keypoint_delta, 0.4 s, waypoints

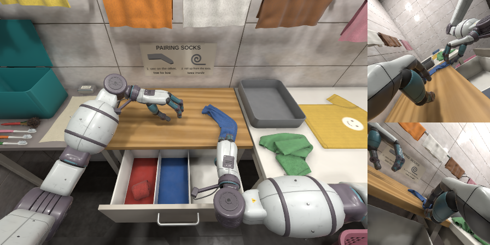R 153 555 370, 15 67 72, 15 -74 66, 2, tips 22 48 151, 30 68 153, 6 71 153. L -47 510 499, 50 87 0, -87 50 0, 36, tips 21 -30 153, 30 -86 154, 6 -86 154. Base. Head 0 48. Camera 1409, 0 74 67, 100 0 0

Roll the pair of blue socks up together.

R507469527489537448489552448t500500501i500499499m500500500 L500500500497502500504498500t500500500i500500500m500500500 B500500500 E500499
